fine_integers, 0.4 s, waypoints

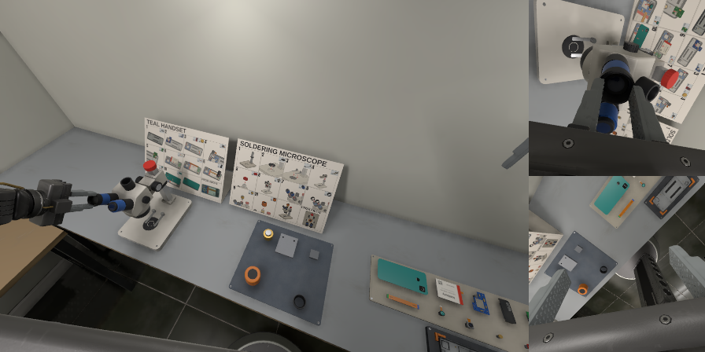R 393 -408 1371, 0 0 -100, -77 -64 1, 110. L 446 580 1086, 63 -15 -76, 74 -19 65, 29. Base. Head 7 48. Camera 131 11 1627, 66 8 -75, 12 -99 0
39302,-40846,137091,28432,-13250,-39,11000,44609,58025,108634,19892,15544,5840,2943,0,0,0,1196,8460

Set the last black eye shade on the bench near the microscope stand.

39177,-40817,137142,28445,-13265,-11,11000,43898,58131,108943,19859,15640,5860,2940,-22,0,10,1196,8461
